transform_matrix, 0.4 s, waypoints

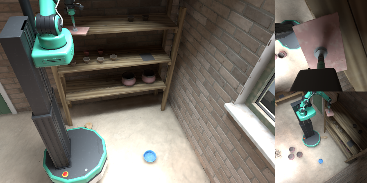R 160 461 1181, 4 5 -100, 43 90 6, 0. Camera 227 -1022 1847, 23 71 -67, 96 -26 5
matrix: -0.904 0.425 0.038 0.160 0.427 0.903 0.047 0.461 -0.015 0.059 -0.998 1.181; gripper: 0.000

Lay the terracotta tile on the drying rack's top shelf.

matrix: -0.976 0.217 0.028 0.142 0.219 0.974 0.065 0.546 -0.013 0.069 -0.998 1.177
